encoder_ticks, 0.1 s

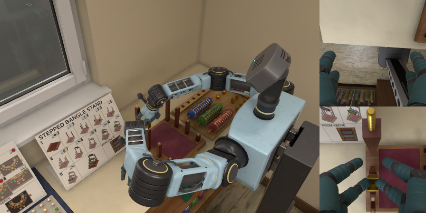R joints 81 1 -83 74 -123 88 -15, 548 62 230, 38 -2 -93, -6 -100 0, 30, tips 19 -23 131, 19 23 131, -19 12 128, -19 -12 128. L joints -16 121 11 129 -71 66 -48, 368 301 256, 0 0 -100, 0 -100 0, 112, tips 19 66 131, 19 -66 131, -19 -66 131, -19 66 131. Torso joints 812. Base. Camera -126 751 1174, 48 -57 -66, -76 -65 0
2964,2063,1108,2892,654,3053,1875,30,19,-23,131,19,23,131,-19,12,128,-19,-12,128,1861,3419,2173,3514,1244,2804,1505,112,19,66,131,19,-66,131,-19,-66,131,-19,66,131,812,0,0,2048

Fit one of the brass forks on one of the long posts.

2959,2062,1103,2890,649,3045,1876,30,19,-23,131,19,23,131,-19,2,123,-19,-1,124,1861,3419,2174,3515,1244,2804,1505,112,19,66,131,19,-66,131,-19,-66,131,-19,66,131,812,0,0,2048
